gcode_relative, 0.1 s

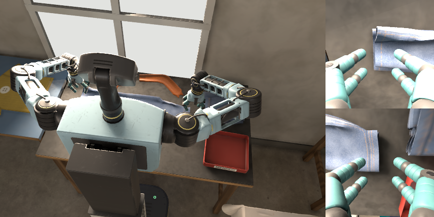R 441 -280 877, 0 3 -100, 0 -100 -3, 44, tips 19 -30 131, 19 30 131, -19 30 131, -19 -30 131. L 513 356 830, 0 -4 -100, 0 -100 4, 44, tips 18 30 131, 19 -30 131, -19 -30 131, -19 30 131. Base. Camera -410 -199 2048, 57 5 -82, 12 -99 2

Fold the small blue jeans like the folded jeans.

T1 G91 G1 X0.0 Y0.0 Z0.0 A0.0 B0.0 C0.0 S44.0
T2 G91 G1 X0.0 Y-0.4 Z-9.8 A-0.3 B0.1 C0.1 S44.1
